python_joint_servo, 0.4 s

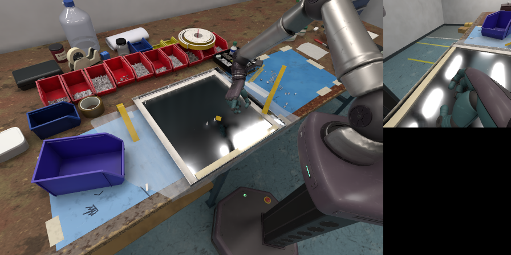R joints 71 72 20 77 4 81 -98, 284 -262 72, -54 39 -75, 59 81 0, 22, tips 17 21 106, 17 72 108, 6 44 75, -10 40 66, -21 39 60. Torso joints 879. Camera 431 361 680, 7 -62 -78, -98 -19 6
arm.servo_j([1.238, 1.257, 0.352, 1.350, 0.064, 1.405, -1.704])
arm.gripper.move(0.022)
arm.move_thumb(0.017, 0.021, 0.106)
arm.move_index(0.017, 0.072, 0.108)
arm.move_middle(0.006, 0.044, 0.075)
arm.move_ring(-0.010, 0.040, 0.066)
arm.move_little(-0.021, 0.039, 0.060)
torso.move(0.879)

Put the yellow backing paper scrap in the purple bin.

arm.servo_j([1.449, 1.173, 0.434, 1.646, 0.383, 0.860, -1.626])
